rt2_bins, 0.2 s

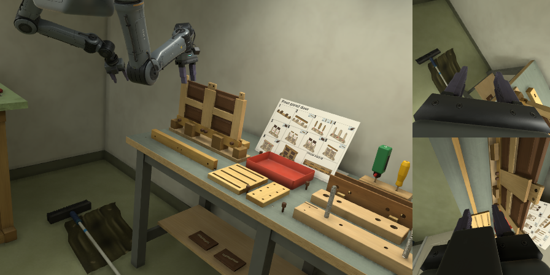R 485 -102 1142, 15 -14 -98, 99 3 15, 46. L 454 395 1038, 57 23 -79, 68 -67 30, 58. Base. Camera -600 -1251 1452, 69 64 -34, 70 -70 12

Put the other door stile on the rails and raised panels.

0 118 133 93 118 146 122 129 128 128 128 128 128 128 99 128 128 128
